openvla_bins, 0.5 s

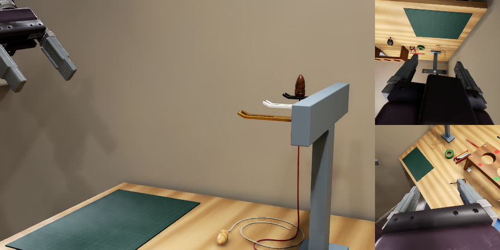R -251 -53 365, 52 63 58, 56 25 -79, 94. L -228 -79 760, 62 77 -17, 53 -25 81, 94. Base. Camera 1085, -1 -98 -19

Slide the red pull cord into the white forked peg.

128 128 128 128 128 128 255 128 128 128 128 128 128 255 184 131 102
